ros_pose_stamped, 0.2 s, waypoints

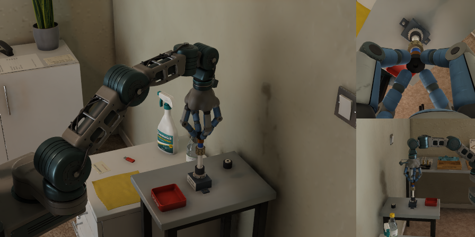R 552 -186 209, 0 0 -100, -45 -89 0, 26, tips 0 -23 155, 23 0 156, 0 22 156, -22 0 155. Base. Camera -509 -1151 1028, 62 63 -47, 71 -70 1
pose: {position: {x: 0.5523, y: -0.1859, z: 0.2085}, orientation: {x: 0.973, y: -0.231, z: -0.001, w: 0.002}}
gripper: {position: 0.0259}
thumb: {thumb_x: 0.0000, thumb_y: -0.0230, thumb_z: 0.1552}
index: {index_x: 0.0230, index_y: 0.0000, index_z: 0.1559}
middle: {middle_x: 0.0000, middle_y: 0.0218, middle_z: 0.1555}
ring: {ring_x: -0.0220, ring_y: 0.0000, ring_z: 0.1553}
base: {forward: 0.0000, left: 0.0000, turn_left: 0.000}

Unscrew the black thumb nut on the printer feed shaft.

pose: {position: {x: 0.5523, y: -0.1860, z: 0.2094}, orientation: {x: 0.894, y: -0.448, z: -0.002, w: 0.001}}
gripper: {position: 0.0106}
thumb: {thumb_x: 0.0000, thumb_y: -0.0217, thumb_z: 0.1541}
index: {index_x: 0.0191, index_y: 0.0000, index_z: 0.1541}
middle: {middle_x: 0.0000, middle_y: 0.0163, middle_z: 0.1528}
ring: {ring_x: -0.0190, ring_y: 0.0000, ring_z: 0.1537}
base: {forward: 0.0001, left: 0.0000, turn_left: 0.000}
